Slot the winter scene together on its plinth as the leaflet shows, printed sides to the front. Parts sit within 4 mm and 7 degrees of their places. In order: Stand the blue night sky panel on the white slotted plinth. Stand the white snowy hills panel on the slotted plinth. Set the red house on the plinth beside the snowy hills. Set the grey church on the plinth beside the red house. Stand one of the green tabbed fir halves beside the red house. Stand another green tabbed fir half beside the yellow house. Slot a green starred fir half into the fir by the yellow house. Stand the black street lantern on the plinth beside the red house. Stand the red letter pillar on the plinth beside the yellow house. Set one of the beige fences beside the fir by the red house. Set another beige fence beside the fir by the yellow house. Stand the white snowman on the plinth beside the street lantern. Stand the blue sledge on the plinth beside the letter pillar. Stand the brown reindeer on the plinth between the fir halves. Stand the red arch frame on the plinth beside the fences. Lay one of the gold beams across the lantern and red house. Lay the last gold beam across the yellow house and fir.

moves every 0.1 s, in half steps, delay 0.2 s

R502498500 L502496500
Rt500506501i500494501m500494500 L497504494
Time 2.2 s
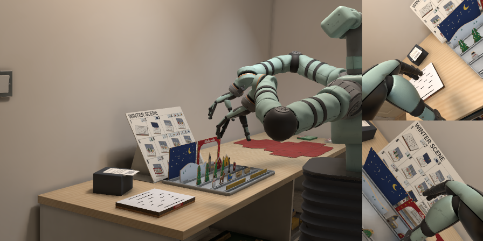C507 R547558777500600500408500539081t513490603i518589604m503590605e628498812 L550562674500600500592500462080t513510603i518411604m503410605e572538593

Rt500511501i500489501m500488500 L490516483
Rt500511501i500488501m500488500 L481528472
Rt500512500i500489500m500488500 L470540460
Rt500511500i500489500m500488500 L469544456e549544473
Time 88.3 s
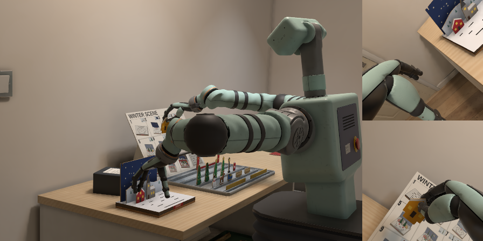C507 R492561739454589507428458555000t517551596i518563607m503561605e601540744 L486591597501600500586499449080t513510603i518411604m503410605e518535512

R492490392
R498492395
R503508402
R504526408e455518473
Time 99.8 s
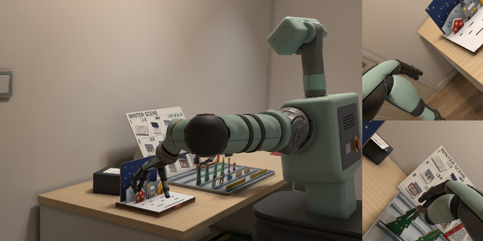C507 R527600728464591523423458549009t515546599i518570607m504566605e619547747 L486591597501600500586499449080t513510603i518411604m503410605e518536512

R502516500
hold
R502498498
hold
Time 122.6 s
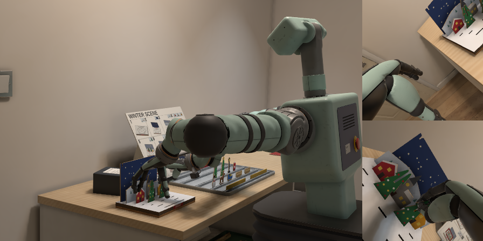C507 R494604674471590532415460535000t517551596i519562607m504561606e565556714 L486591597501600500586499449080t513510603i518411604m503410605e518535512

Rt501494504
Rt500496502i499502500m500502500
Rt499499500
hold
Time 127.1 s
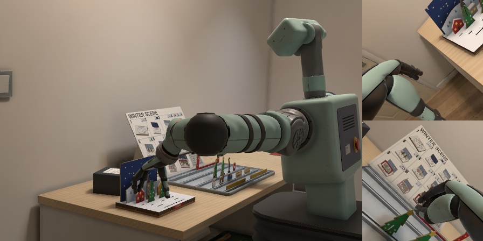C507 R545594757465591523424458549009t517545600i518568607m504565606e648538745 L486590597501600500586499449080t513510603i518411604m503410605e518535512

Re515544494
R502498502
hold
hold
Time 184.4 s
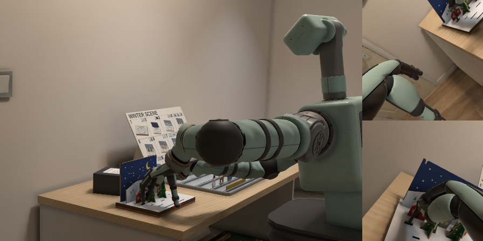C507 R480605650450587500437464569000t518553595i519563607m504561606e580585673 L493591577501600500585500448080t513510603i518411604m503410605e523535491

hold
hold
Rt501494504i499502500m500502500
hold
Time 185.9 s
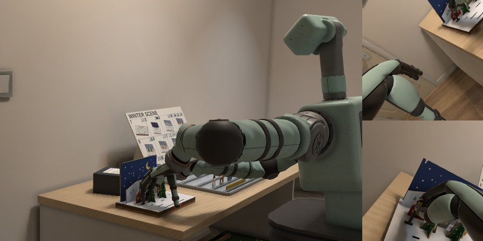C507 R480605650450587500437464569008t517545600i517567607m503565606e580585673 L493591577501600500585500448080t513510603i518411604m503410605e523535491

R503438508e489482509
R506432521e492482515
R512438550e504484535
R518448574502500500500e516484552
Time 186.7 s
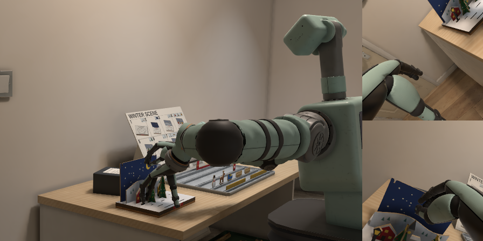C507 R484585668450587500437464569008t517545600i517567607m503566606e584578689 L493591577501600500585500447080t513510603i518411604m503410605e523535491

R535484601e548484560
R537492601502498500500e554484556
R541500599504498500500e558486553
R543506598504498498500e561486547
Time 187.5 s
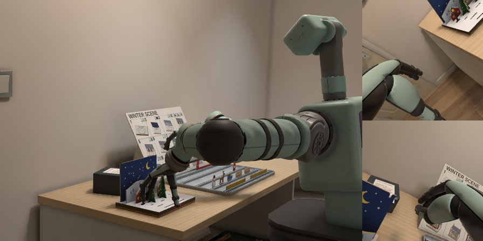C507 R500583712451587502434462565008t517545600i517567607m503566606e610572713 L493591577501600500585500447080t513510603i518411604m503410605e524535491

R556518591502498500500
R558516589502498498500
R559516587504498498500e556470520
R561514585504498498500
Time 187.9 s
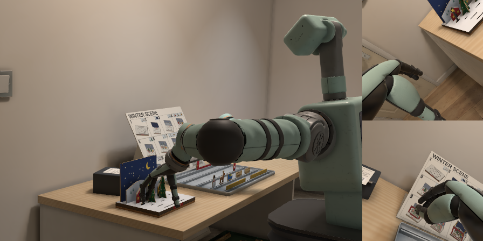C507 R511587733452588503433461563008t517545600i517567607m503566606e624568718 L493591577501600500585500447080t513510603i518411604m503410605e524535491

R565514582502498498500
R565516580502498498500
R567516580504498498500
R570516578504498498500
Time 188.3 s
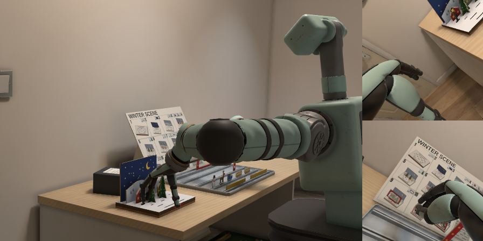C507 R525591751453588504431460561008t517545600i517567607m503566606e636561722 L493591577501600500585500447080t513510603i518411604m503410605e524535491

R572516575502496500500
R574516573
R576512573502500498500
R578512573504500498500
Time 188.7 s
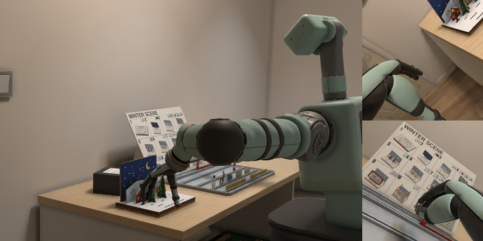C507 R540596769453588505429460558008t517545600i517567607m503566606e644552723 L493591577501600500585500448080t513510603i518411604m503410605e523535491

R579514569504498498500
R579514565
R572516557
R561520545
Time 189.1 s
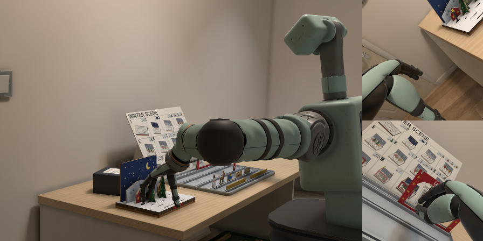C507 R555598783454589506429459557008t517545600i517567607m503566606e647555722 L493591577501600500585500447080t513510603i518411604m503410605e523535491

R541522527
R521522512502500500500
R510512503
hold
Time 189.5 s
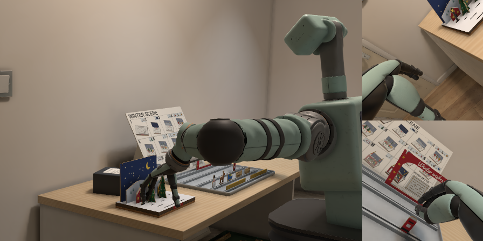C507 R569604794454588506429459557008t517545600i517567607m503566606e646564720 L493591577501600500585500448080t513510603i518411604m503410605e523535491

R500496498
hold
hold
hold
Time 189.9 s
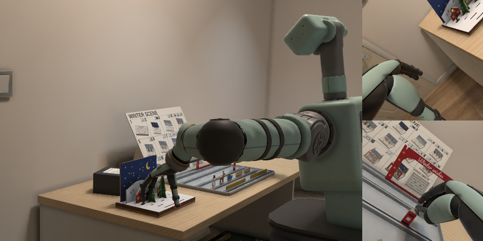C507 R569605794454588507429458556008t517545600i517567607m503566606e646565720 L493591577501600500585499448080t513510603i518411604m503410605e523535491

hold
R500496496
hold
R500496496
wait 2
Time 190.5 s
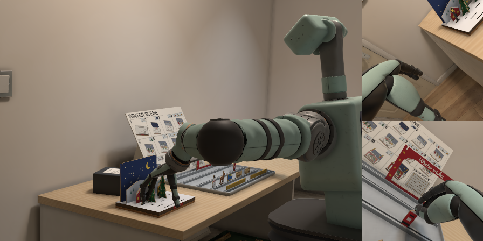C507 R569605794454588507429458556008t517545600i517567607m503566606e646565720 L493591577501600500585500448080t513510603i518411604m503410605e523535491

hold
R500502498
R500510498500498498500
R500520498
R500526498500500500500
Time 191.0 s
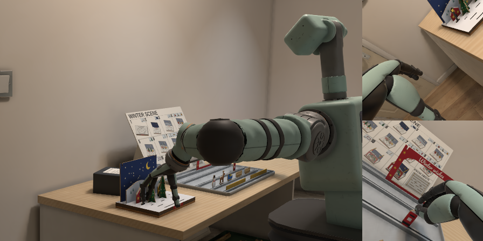C507 R569606794454589507428459556008t517545600i517567607m503566606e645565720 L493591577501600500585500448080t513510603i518411604m503410605e523535491

R500528498
R500526498
R500514498
hold
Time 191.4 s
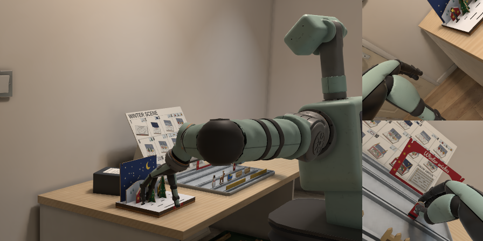C507 R569613794454589506428459556008t517545600i517567607m503566606e642569718 L493591577501600500585500448080t513510603i518411604m503410605e523535491

R502498498
hold
hold
Rt501506497i500498500m500497500
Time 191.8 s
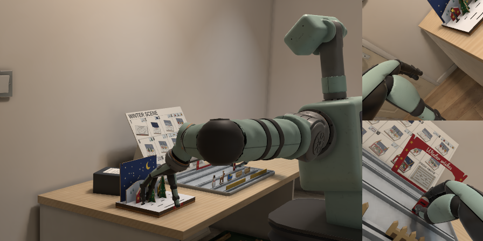C507 R569614794454589507428459556008t517545600i517567607m503566606e641570718 L493591577501600500585500448080t513510603i518411604m503410605e523535491

Ri500496500
Rt501505497
Rt500503498m500498500
Rt500502498i501498500
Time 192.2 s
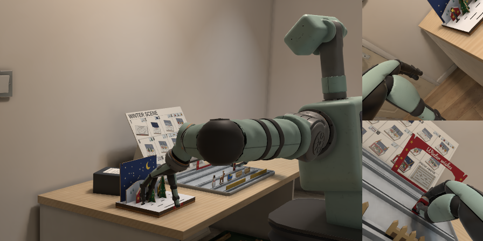C507 R569614794454589507428459556001t518550597i517564607m504563606e641570718 L493591577501600500585500448080t513510603i518411604m503410605e523535491

hold
Rt501503498
Rt501504497
Rt501505497
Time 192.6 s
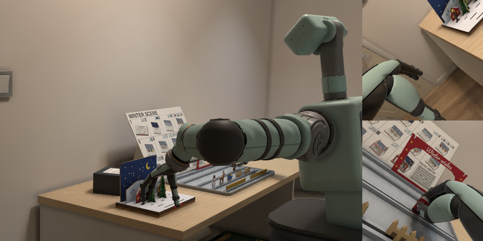C507 R569614794454589507428459556000t518551596i518564607m504562606e641570718 L493591577501600500585500448080t513510603i518411604m503410605e523535491

Rt501505497
hold
hold
R500474498
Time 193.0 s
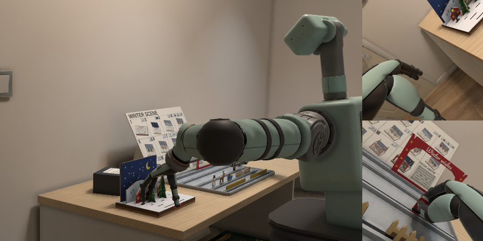C507 R569614794455589506428459556000t519552595i518564607m504562606e641570718 L493591577501600500585500448080t513510603i518411604m503410605e523535491

R498452498
R489444493
R472444485t499498501
R445458474t499496502m500499499e492468513
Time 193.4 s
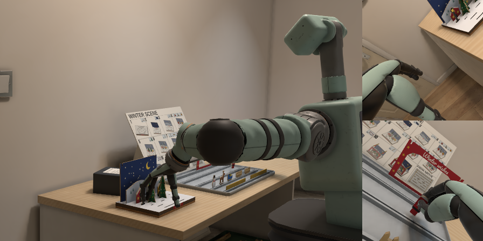C507 R567607794455589507428459556000t519554595i518564607m504562606e645566720 L493590577501600500585500448080t513510603i518411604m503410605e523535491

R421474465t499496502
R410482456t499497502
R409486449t499500500
R412486444t500502499
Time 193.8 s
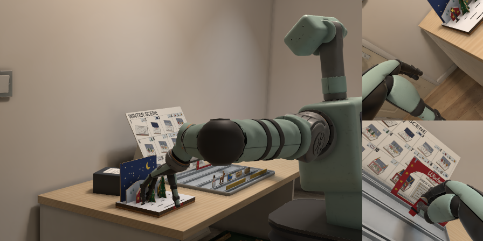C507 R551601787455589507428459556000t518550597i518563607m504561605e641559722 L493591577501600500585499448080t513510603i518411604m503410605e523535491

R414486440m500500501
R417488434
R420488428t500502499
R424488425
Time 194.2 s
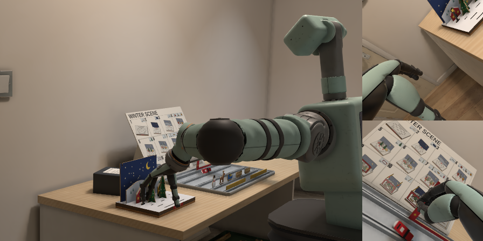C507 R532599774455589507428459556000t518551596i518563607m504561605e631554724 L493591577501600500585500448080t513510603i518411604m503410605e523535491

R428488421
R435486416
R443486413
R450488410
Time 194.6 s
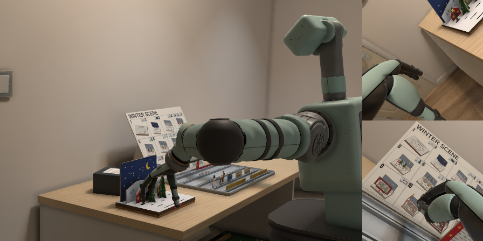C507 R516597757455589507428459556000t518552595i518563607m504561606e623560721 L493591577501600500585499448080t513510603i518411604m503410605e523535491

R453488404
R461488401e466524480
R467488400
R475488399
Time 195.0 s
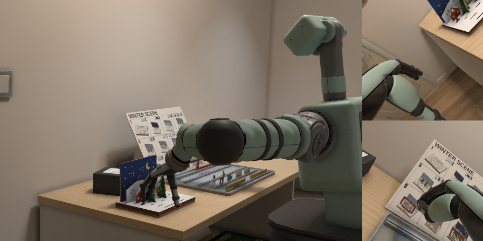C507 R505595736455589507428459556000t518553595i518563607m504561606e616567717 L493591577501600500585499448080t513510603i518411604m503410605e523535491

R481490397
R486492394
R492496394
R498500395e471530471
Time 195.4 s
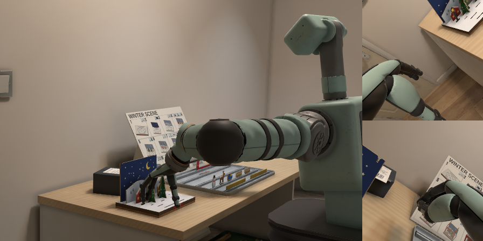C507 R500593713454589507428459556000t518553595i518563607m504561606e610574711 L493591577501600500585499448080t513510603i518411604m503410605e523535491

R502506396e472530467
R505516406
R507526420
R508540447
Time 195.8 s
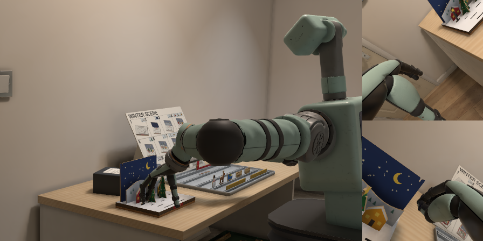C507 R500595691454589507428459556000t518553595i518563607m504561606e604581704 L493591577501600500585500448080t513510603i518411604m503410605e523535491

R505550472
R503546490
R502534498e504506498
R504518500
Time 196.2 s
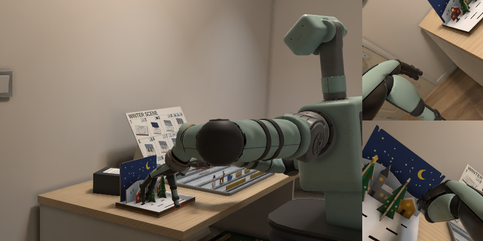C507 R500605683455589507428459556000t518553595i518563607m504561606e605588698 L493591577501600500585499448080t513510603i518411604m503410605e523535491

hold
hold
R502496500
hold
hold
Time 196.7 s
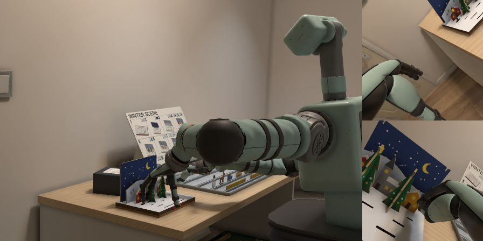C507 R500608683455589507428459556000t518553595i518563607m504561606e605588699 L493591577501600500585500448080t513510603i518411604m503410605e523535491

hold
R504498502
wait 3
R504482498
R508466497
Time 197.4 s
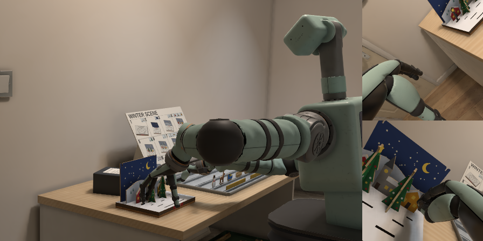C507 R501608683455589507428459556000t518553595i518563607m504561606e605588699 L493591577501600500585500448080t513510603i518411604m503410605e523535491

R511450495
R513440495
R513440495e491484509
R511446495e491482509
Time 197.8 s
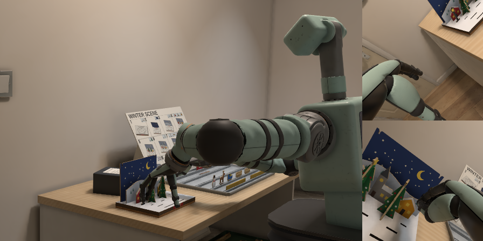C507 R502599682454589507428459556000t518553595i518563607m504561606e604587699 L493591577501600500585500448080t513510603i518411604m503410605e523535491

R508458497
R506472497
R504486498
hold
